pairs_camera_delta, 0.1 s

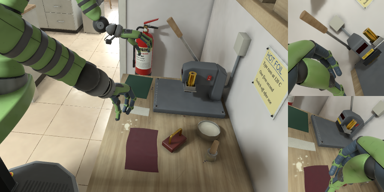R -79 61 768, 7 77 63, 67 -51 54, 26, tips 15 18 147, 23 59 144, 6 59 144. L -2 -236 1115, 50 55 66, -86 27 43, 42, tips 15 -11 146, 23 -68 144, 6 -68 144. Camera 722, 5 -79 -61

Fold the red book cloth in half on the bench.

R: position x=+15 y=+36 z=+1 rotation rx=-1.1 ry=-9.0 rz=-4.9 grip=-5 thumb thumb_x=+0 thumb_y=+5 thumb_z=+0 index index_x=+0 index_y=-1 index_z=-1 middle middle_x=+0 middle_y=-1 middle_z=+0 | L: position x=+11 y=+29 z=-3 rotation rx=-4.9 ry=+7.7 rz=+1.5 grip=-2 thumb thumb_x=+0 thumb_y=-2 thumb_z=+0 index index_x=+0 index_y=-1 index_z=+0 middle middle_x=+0 middle_y=-1 middle_z=+0
